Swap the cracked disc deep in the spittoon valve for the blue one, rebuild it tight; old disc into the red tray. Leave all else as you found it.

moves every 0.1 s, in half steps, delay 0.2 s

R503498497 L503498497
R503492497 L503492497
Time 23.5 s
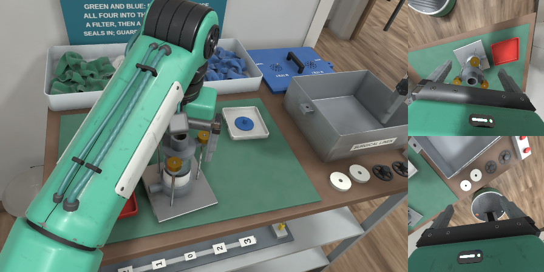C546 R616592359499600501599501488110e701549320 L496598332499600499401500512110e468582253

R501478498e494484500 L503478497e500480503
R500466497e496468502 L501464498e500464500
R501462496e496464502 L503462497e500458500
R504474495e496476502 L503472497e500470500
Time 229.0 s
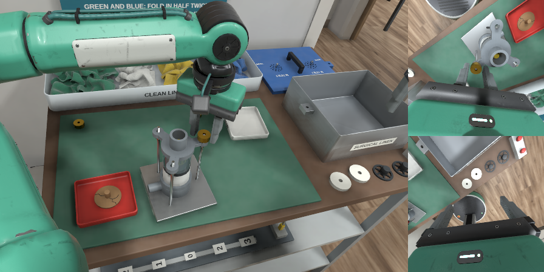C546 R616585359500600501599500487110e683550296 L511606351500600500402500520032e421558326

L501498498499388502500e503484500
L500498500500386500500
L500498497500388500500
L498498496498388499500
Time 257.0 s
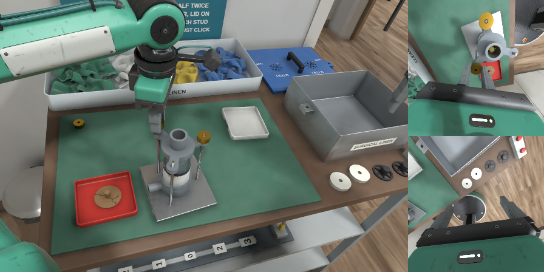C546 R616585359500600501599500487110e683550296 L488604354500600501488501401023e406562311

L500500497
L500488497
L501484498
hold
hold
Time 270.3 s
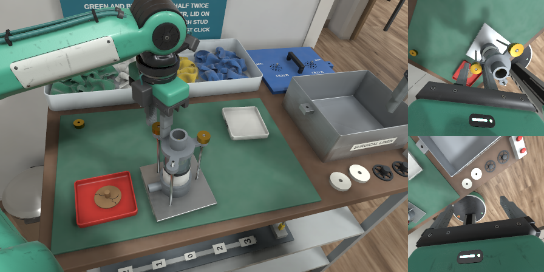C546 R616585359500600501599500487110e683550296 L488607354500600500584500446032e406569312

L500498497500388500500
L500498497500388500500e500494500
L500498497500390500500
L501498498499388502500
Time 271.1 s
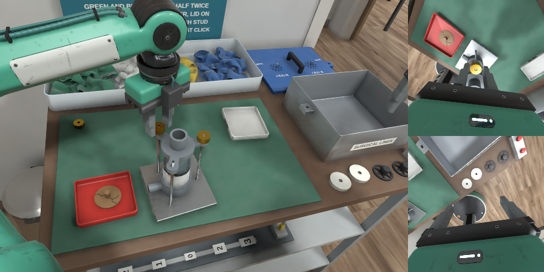C546 R616585359500600501599500487110e683550296 L488607354500600500553500585032e406568312

L500498497499388502500e505492504
L501498498499388502500
L501498498500388500500
L500498497498390499500
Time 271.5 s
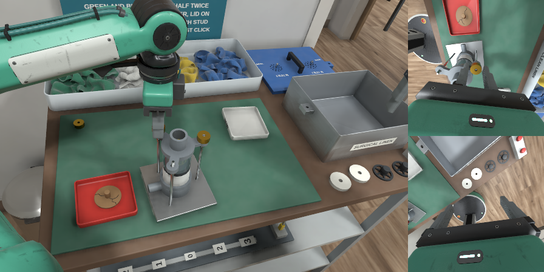C546 R616585359500600501599500487110e683550296 L488606354499600500471500596032e406566312

L500498497498388499500e498494499
L500498497500388500500
L500498497499390502500
L501498498497390500500e503494503
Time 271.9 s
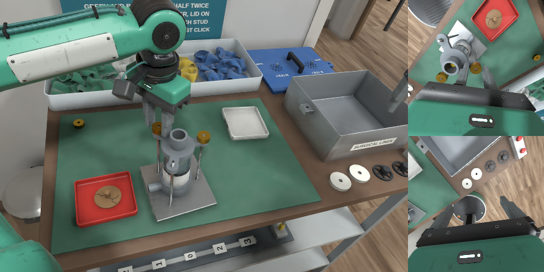C546 R616585359500600501599500487110e683550296 L488606354500600500409500541032e406565311

L501498498500390500500
L500498497500390500500
L501498496498390499500
L501498498498390499500e500494500
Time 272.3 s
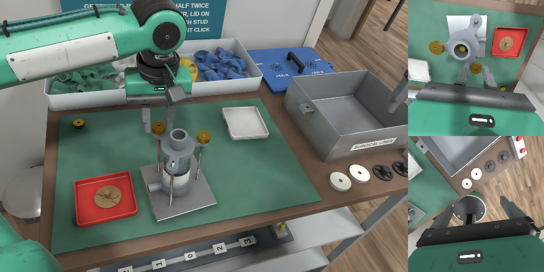C546 R616585359500600501599500487110e683550296 L488607354500600500414500450032e406565311

L501498498499390502500
L501498498499388502500
L501500498500396500481e500496500
L500498497500436500500
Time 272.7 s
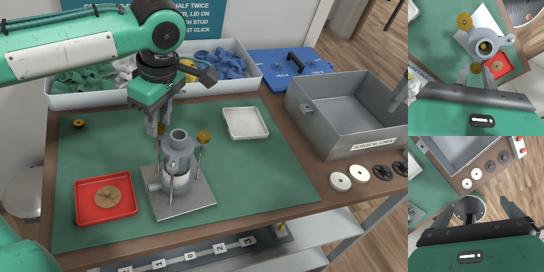C546 R616585359500600501599500487110e683550296 L488607354500600500470500405032e406564311

L500496497500488500500
L500496497500546500500
L500498497500590500500
L500498497503606500500e505500504
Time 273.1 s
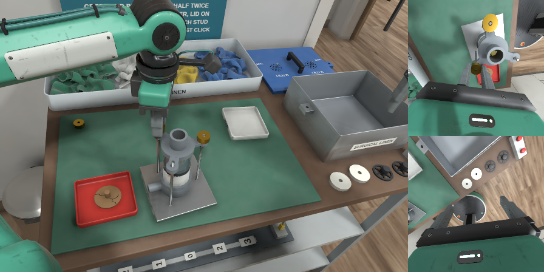C546 R616585359500600501599500487110e683550296 L488607354500600500482500402023e406563311

L500498497503612500500
L500498497501612498500
L500498497501612498500
L500498497501612498500e503500503
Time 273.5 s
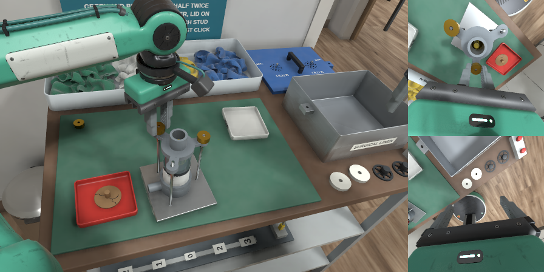C546 R616585359500600501599500487110e683550296 L488607354500600500416500447023e406564311

L500498497501610498500
L501498498501612498500
L501498498501612498500
L501498498501612498500
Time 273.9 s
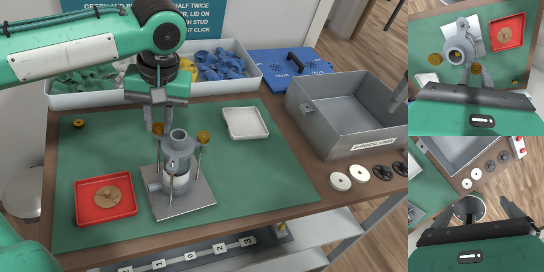C546 R616585359500600501599500487110e683550296 L488607354500600499404500528023e406565312

L501498498501612498500e503500503
L501498498501610498500
L501498498501610498500
L500498497501612498500
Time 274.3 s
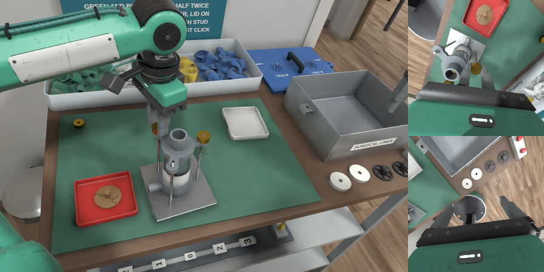C546 R616585359500600501599500487110e683550296 L488607354499600499457500590023e406566312

L501498498501612498500e497502500
L501498498503610500500
L500498497503610500500
L500498497501612498500
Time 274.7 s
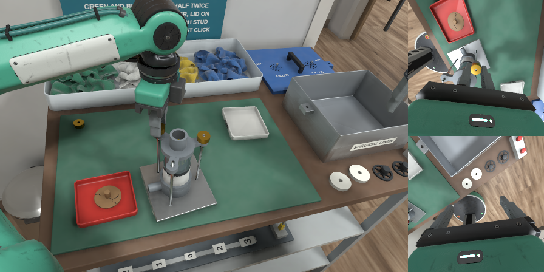C546 R616584359500600501599500487110e683549296 L488607354499600500539501592023e406567312

L500498497501614498500e500506500
L500498497501612498500
L500498497501610498500
L500498497501612498500e502502501
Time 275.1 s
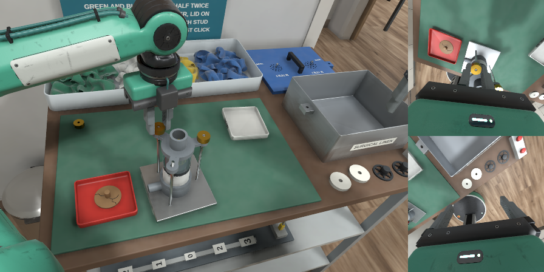C546 R616585359500600501599500487110e683550296 L488607354499600500598501522023e406569312

L500498497501612498500
L500498497501612498500
L500498497501604498500e502502501
L500498497501566498500
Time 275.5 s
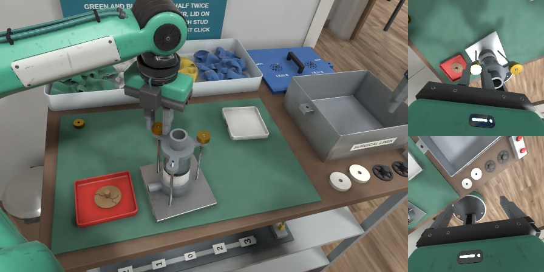C546 R616585359500600501599500487110e683550296 L488607354499600500587501450023e407570313

hold
hold
L500498497500500500500
L500498497500500500510
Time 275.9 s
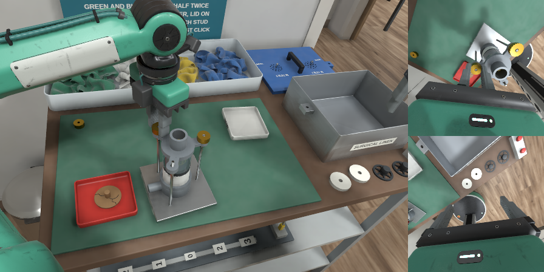C546 R616585359500600501599500487110e683550296 L488607354500600500569500427023e406569312

L500500497500500500509
L500500497500490500500
L500500497498452499500
L501498498498412499500
L501498498500392500500
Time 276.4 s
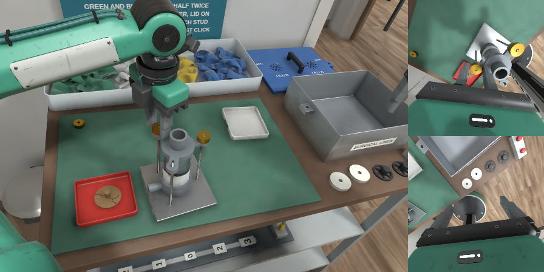C546 R616585359500600501599500487110e683550296 L488607354500600500574500433032e406570312

L501498498499388502500e505490504
L500498497499388502500
L500496497500390500500
L500496497500388500500
